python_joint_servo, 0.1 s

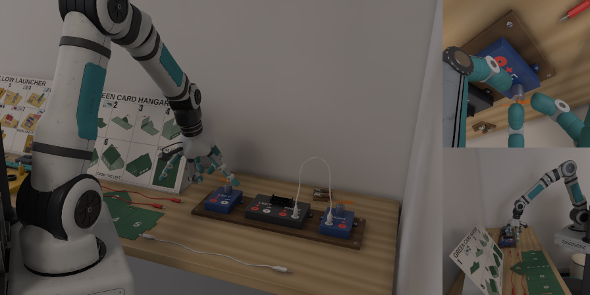R joints -44 15 116 -11 34 5, 455 350 108, 26 11 -96, 64 72 26, 28, tips 0 -21 132, 112 -36 129, 13 19 132, -13 18 132, -113 -36 130. Torso joints 544. Base. Camera 42 -788 617, 36 87 -33, 93 -37 3
arm.servo_j([-0.774, 0.253, 2.024, -0.183, 0.601, 0.081])
arm.gripper.move(0.028)
arm.move_thumb(0.000, -0.021, 0.132)
arm.move_index(0.112, -0.036, 0.129)
arm.move_middle(0.013, 0.019, 0.132)
arm.move_ring(-0.013, 0.018, 0.132)
arm.move_little(-0.113, -0.036, 0.130)
torso.move(0.544)
base.move(0.000, 0.000, 0.000)

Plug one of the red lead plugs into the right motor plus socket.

arm.servo_j([-0.837, 0.426, 1.841, -0.076, 0.760, 0.059])
arm.gripper.move(0.027)
arm.move_thumb(0.000, -0.021, 0.133)
arm.move_middle(0.014, 0.019, 0.132)
arm.move_ring(-0.013, 0.017, 0.133)
arm.move_little(-0.113, -0.036, 0.129)
